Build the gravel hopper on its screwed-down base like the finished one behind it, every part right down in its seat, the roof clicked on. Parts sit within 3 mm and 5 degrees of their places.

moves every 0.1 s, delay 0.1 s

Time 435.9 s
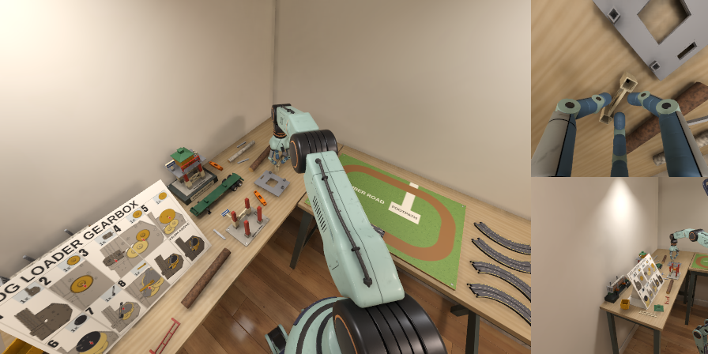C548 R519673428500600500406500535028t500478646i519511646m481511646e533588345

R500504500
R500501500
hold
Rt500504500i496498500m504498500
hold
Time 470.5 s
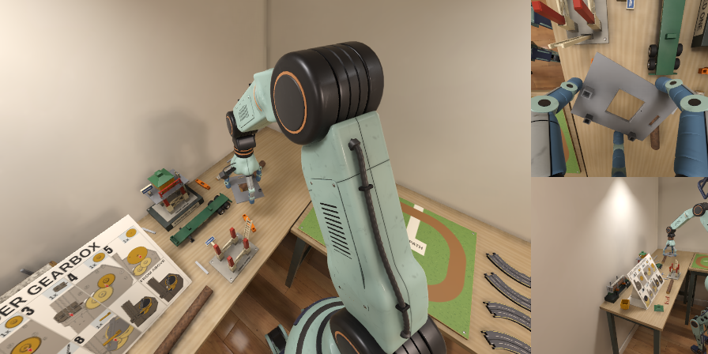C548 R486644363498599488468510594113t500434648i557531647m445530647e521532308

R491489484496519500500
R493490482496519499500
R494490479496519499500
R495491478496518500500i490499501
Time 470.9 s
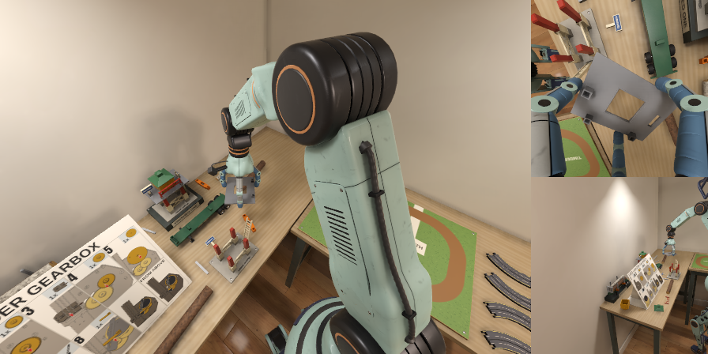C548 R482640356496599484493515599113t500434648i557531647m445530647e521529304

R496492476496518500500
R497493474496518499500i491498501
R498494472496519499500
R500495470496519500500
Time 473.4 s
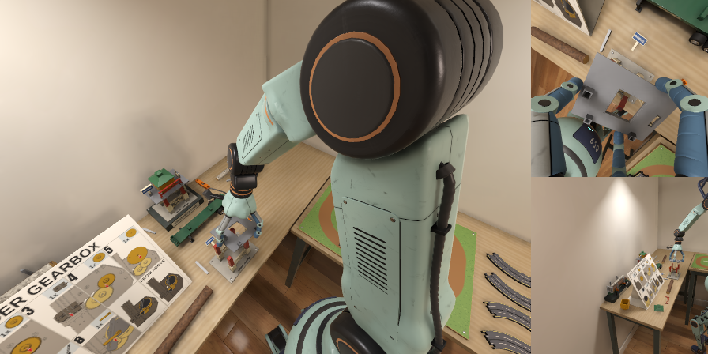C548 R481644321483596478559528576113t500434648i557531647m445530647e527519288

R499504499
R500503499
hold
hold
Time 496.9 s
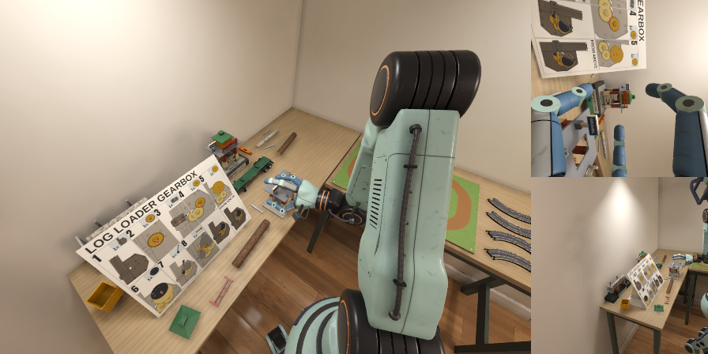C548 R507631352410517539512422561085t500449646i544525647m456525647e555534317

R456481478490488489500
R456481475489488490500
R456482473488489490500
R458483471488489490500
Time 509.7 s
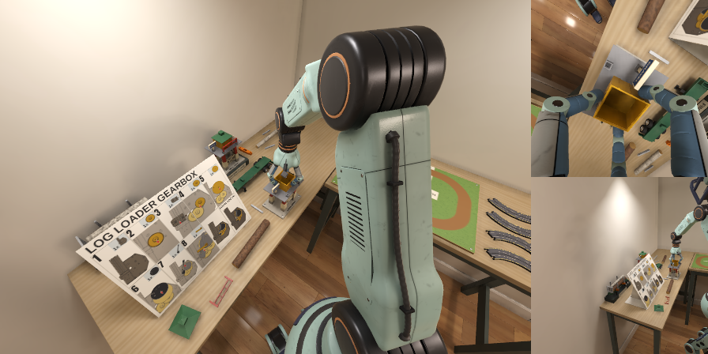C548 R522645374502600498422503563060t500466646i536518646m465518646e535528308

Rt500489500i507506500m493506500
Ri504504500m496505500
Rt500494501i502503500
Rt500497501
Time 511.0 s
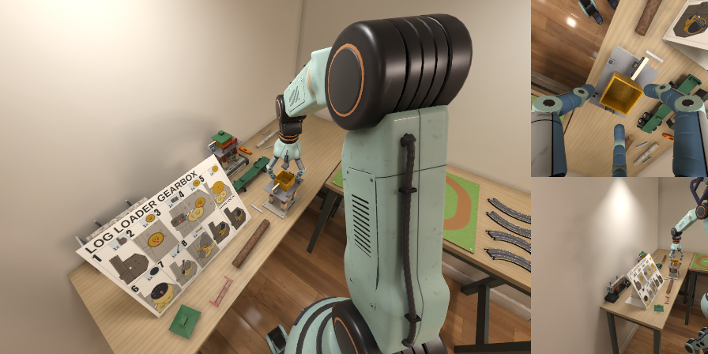C548 R522636374502600498422503563079t500452647i541523646m459524646e536525304

hold
R500500500
hold
R499499500t500506500i495498500m505497500
R495496496500499500500t500512500i489495500m510494500
R488493491t500512500i489494500m510494500
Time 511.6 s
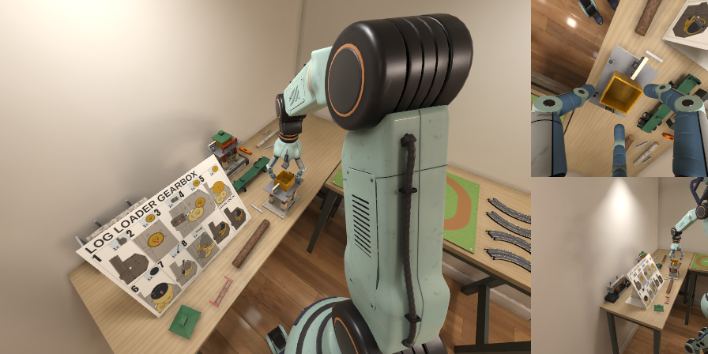C548 R522636374502600498422503563077t500453647i541523646m459523646e536525304

R478497483500498500500t500512500i490494500m510494500
R469504475500497500500t500501500i497498500m504498500
R464509469500497500500t500505499i495497499m505497499
R462510467500497500500t500505500i497498500m504498500
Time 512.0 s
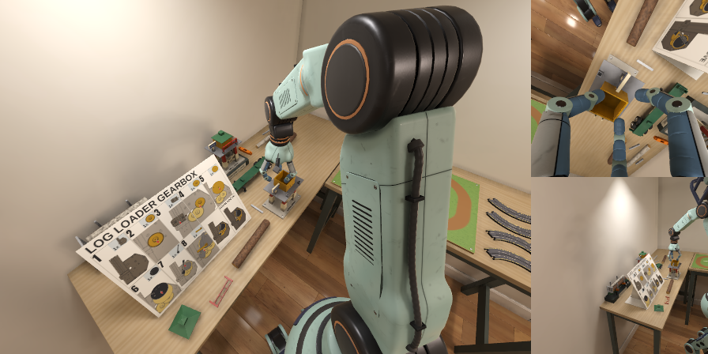C548 R513635367503600498420503560051t500467647i529517646m471517646e533523299

R462510465500496500500t500505500i497498500
R463510464499496500500t500500501i500500501m500500501
R464510463499496501500t500503499i496498499m504498499
R465510462500496501500t500501500i498499500m502499500
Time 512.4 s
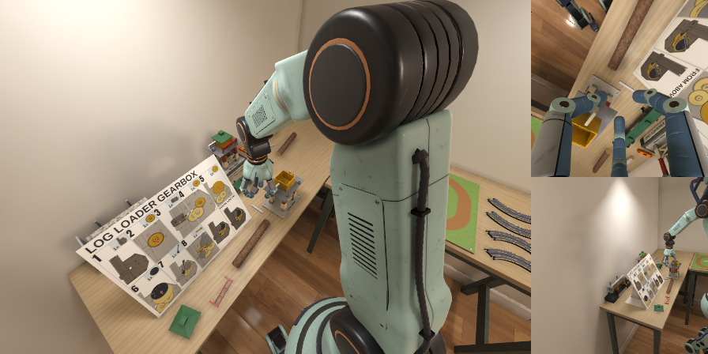C548 R497639352503600499417504556044t500471647i526515646m474515647e528521294

R466510461500496501500t500504499i497498499m504498499
R466510459500496501500t500499500i501501500m499500500
R468509459500496501500i500500501m499500501
R470508458500496500500
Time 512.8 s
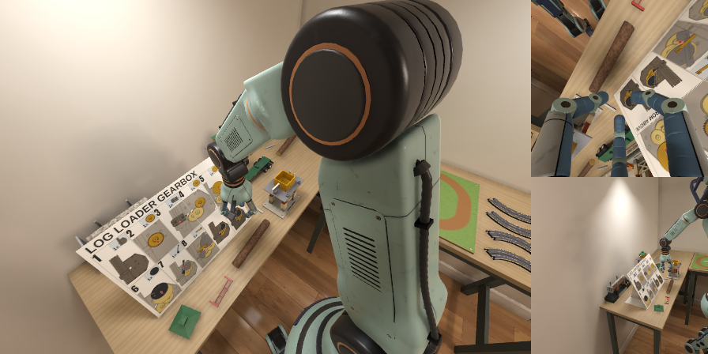C548 R482644335503600500414503551038t500473646i524514646m477513646e523521289

R471509457499496500500
R471509457499496501500
R473508457500496501500
R474508455500496501500
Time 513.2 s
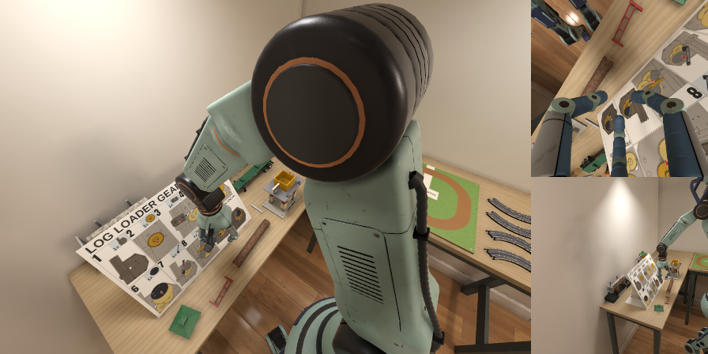C548 R469647316503600500411503546040t500472646i524514647m475514647e517521284

R475508454499496501500
R476508454499496501500
R478508453499496501500
R479508452499496502500
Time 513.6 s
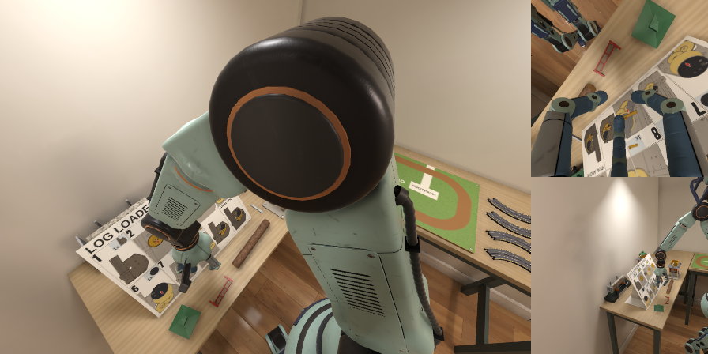C548 R458651296502600501408502540040t500472646i524514647m475514647e510522278

R481509453499496502500
R482511454499496501500
R485517460500496501500
R490523469499497501500
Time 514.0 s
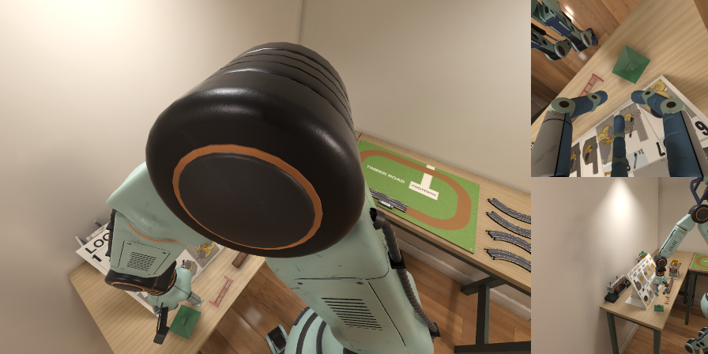C548 R450655276501600501406500535040t500472646i524514647m475514647e503524271

R495523483
R498519495
R500511500
R500504500500500500500
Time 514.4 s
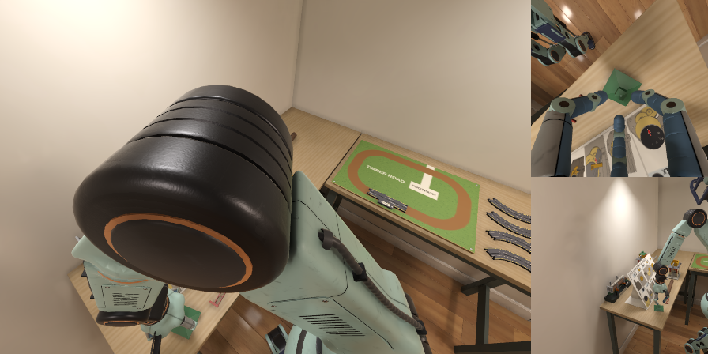C548 R447664267500600500405500532040t500472646i524514647m475514647e495529268

hold
hold
hold
R500508500
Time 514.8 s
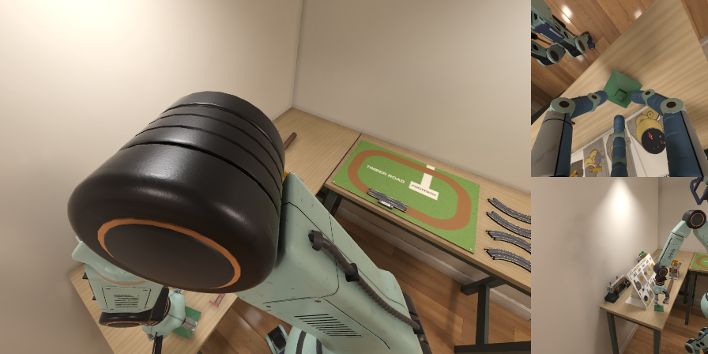C548 R447665267500600500405500532040t500472646i524514647m475514647e494530268

R501516500
R500518500
R500515500
R500512500
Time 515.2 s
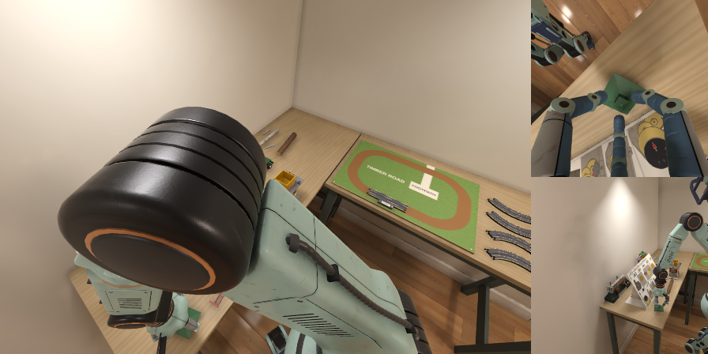C548 R447671267500600500405500532040t500472646i524514647m475514647e490532269

R500509500
R500505500
hold
hold
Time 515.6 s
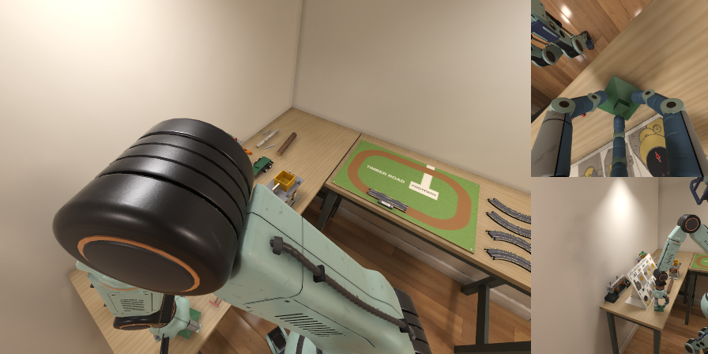C548 R447675267500600500405500532040t500472646i524514647m475514647e487535269

Rt500504501i495497500m505497500
hold
Rt500505500i495497500m506497500
Rt500506500i495497500m506497500
Rt500506500i495497500m506497500
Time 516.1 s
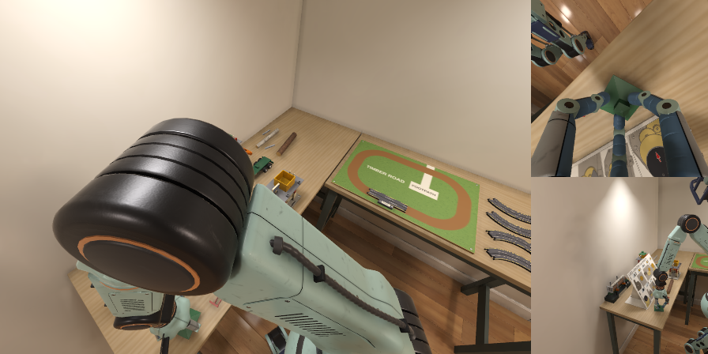C548 R447674267500600500405500532031t500476647i520511647m480511647e488535269

Rt500506500i495497500m506497500
Rt500506499i494497499m507497499
Rt500506500i493497499m507496499
Rt500505500i498500499m508496499
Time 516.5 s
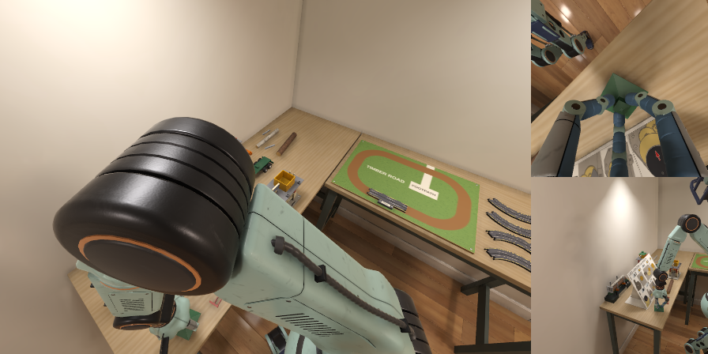C548 R447674267500600500405500532018t500484647i516508648m484508648e488535269

Rt500505500m503499499
Rt500502498i493498497m507497496
Rt500505497i488494495m511494494
Rt500508495i484492492m515492492
hold
R500501500i485494493
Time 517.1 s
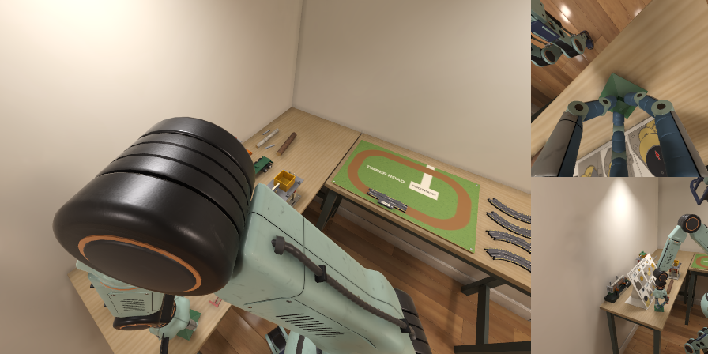C548 R447674267500600500405500532014t500487646i516507647m486506647e488535269

R500496500m514494493
R500489500
R500480500t500505498i489496495m511496495
R501473500
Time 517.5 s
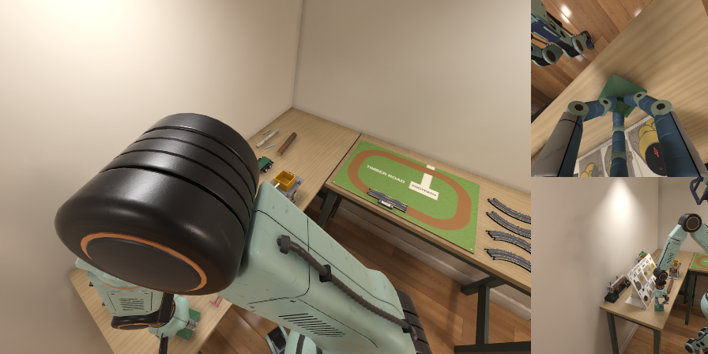C548 R447672267500600500405500532013t500488646i515507647m486506647e489533269

R500469500
R500472500m511497495
R500482500
hold
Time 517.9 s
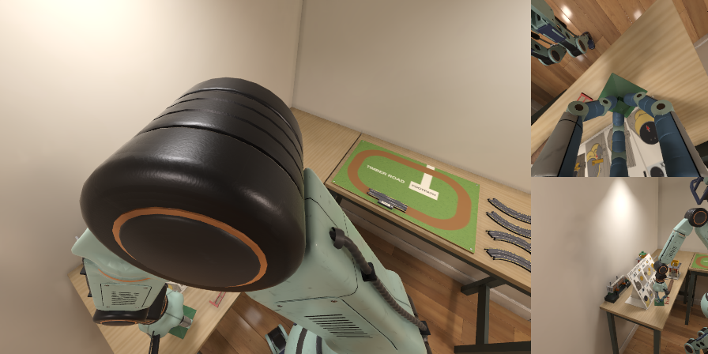C548 R447661267500600500405500532014t500488646i515507647m486506647e498527268

hold
hold
R506495508
R512490517500501500500
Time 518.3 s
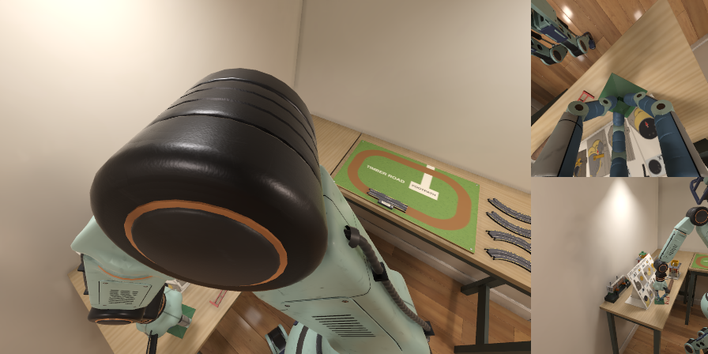C548 R447658267500600500405500532014t500488646i515507647m486507647e499526268

R519486527500503501500
R524483534500504501500
R528482539501504500500
R530482541501504500500t500506497i487495494m512496494
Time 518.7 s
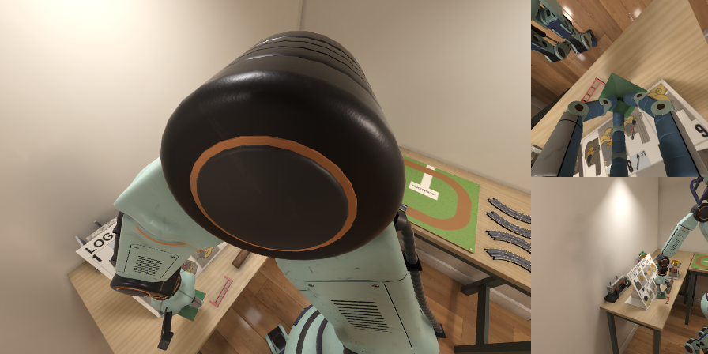C548 R454652278499600500406499535014t500488646i515507647m486507647e508521272

R530482542501504500500t500507497i486495494m513496494
R530483542501504500500t500508496i485494493m515495493
R530484542501504500500
R531485543501504499500
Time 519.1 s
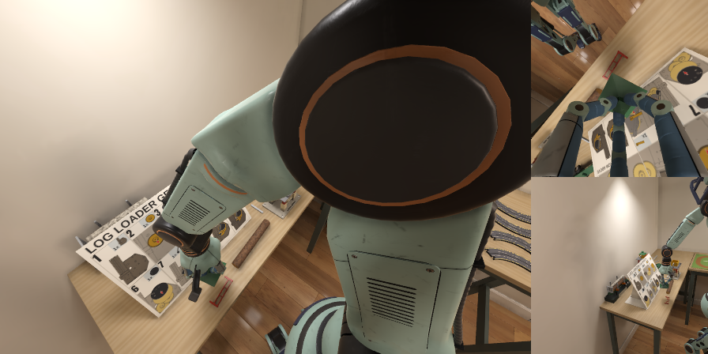C548 R467645296498600500409498541013t500488646i515507647m486507647e522516275

R531485544501504499500t500507497
R531486544501504500500
R531487544501504500500
R531487544501504500500
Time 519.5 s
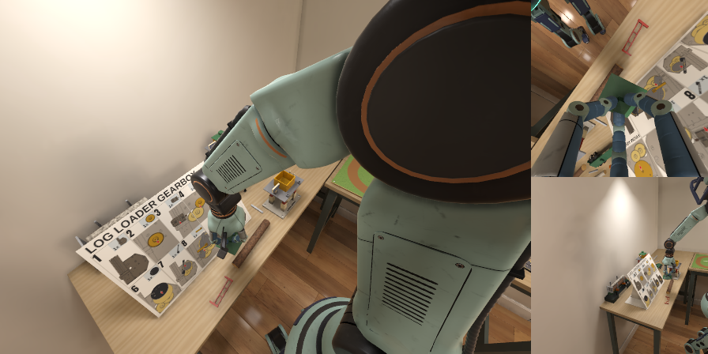C548 R481638315498600501411497546013t500489646i515507647m486507647e531514276

R531488545501504499500
R531489544501504499500
R531490545501504500500
R532491545501505500500
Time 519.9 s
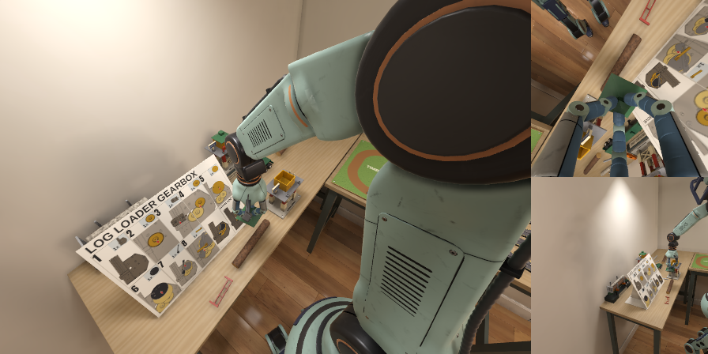C548 R493633331497600501414497551013t500489646i515507647m486507647e534514278

R532492545501505499500
R531493545501504500500
R531493545501504500500
R531495544501504500500
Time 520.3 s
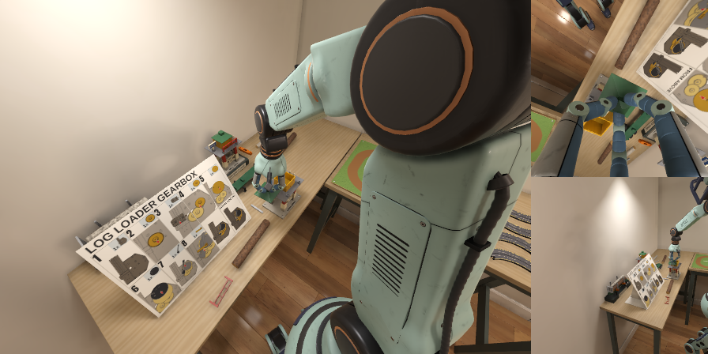C548 R508629353496600502418496557013t500489646i515507647m486507647e536516286

R530499542501504500500
R526503536501504499500
R517509524
R508514512501501500500
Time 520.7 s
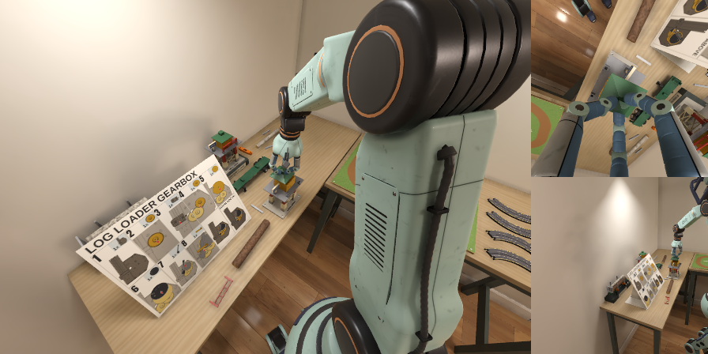C548 R521628371496600502422496562013t500489646i515507647m486507647e537521296

R502510504t500505497i486496494m513496494
Rt500504498i488497495m511497496
Ri488496495
Rm511497495
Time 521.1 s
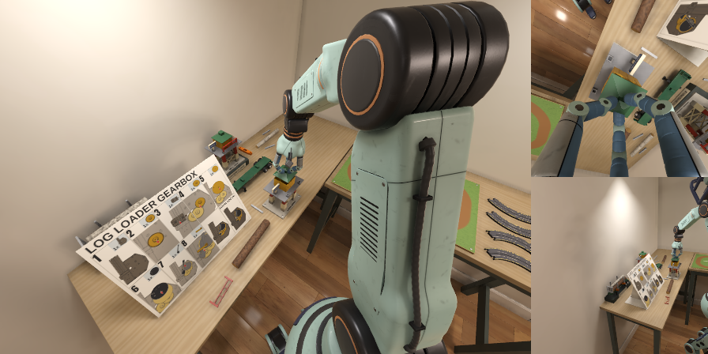C548 R523632374496600503422495563013t500488646i515507647m486507647e538523300

Ri487495494m512497495
hold
R500501500
R500504500501500500500
R500508499502500500500
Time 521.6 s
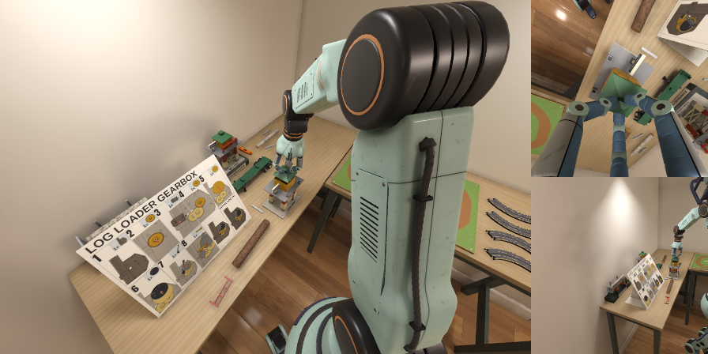C548 R523632374496600503422495563014t500488646i515508647m486507648e538523300

R500509499
R500508500
R500507500
R500506500
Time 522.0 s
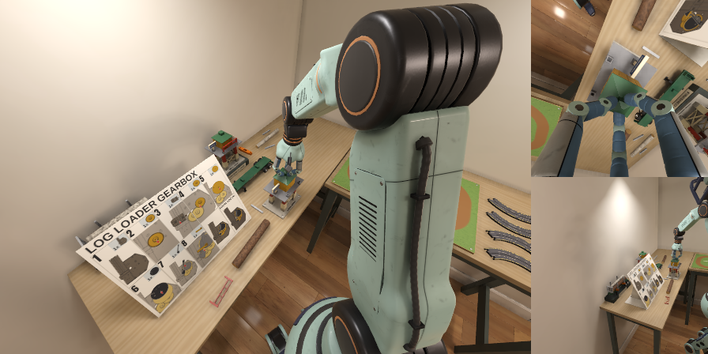C548 R523636374496600505422494562014t500488646i515508647m486507648e537523301

hold
Rm513496494
Rt501506497i486495493m514496493
Ri485494493m515495493
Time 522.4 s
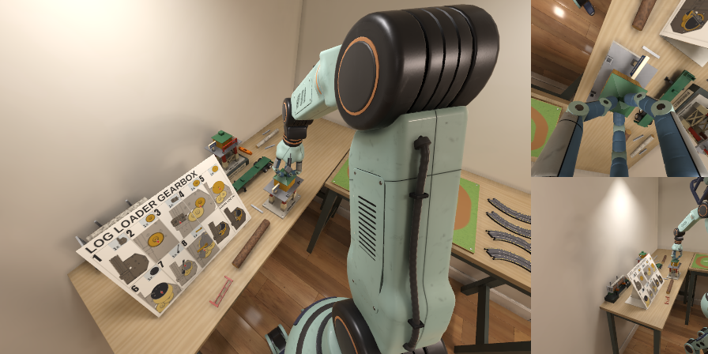C548 R523637374496600505422494562014t500488646i515508647m486507648e537523301

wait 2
R500505500
R500508500
R501510500
R501513500t500507496i486493493m514493492
R500515500
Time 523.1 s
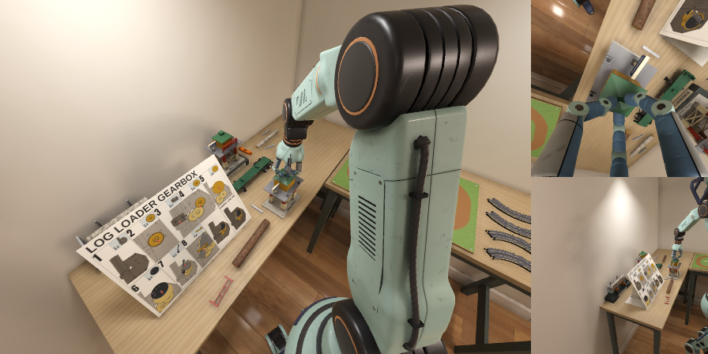C548 R523637374495600506422493562013t500489646i515507647m486507647e537523302

R501516500
R501516500
hold
hold
R501510500
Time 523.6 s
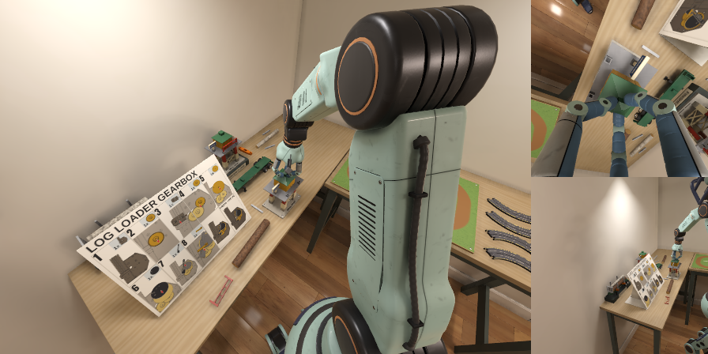C548 R523637375495600507422492562014t500488645i516507646m486507646e537523302

R501505500
R501500500
R500496500
R500495501
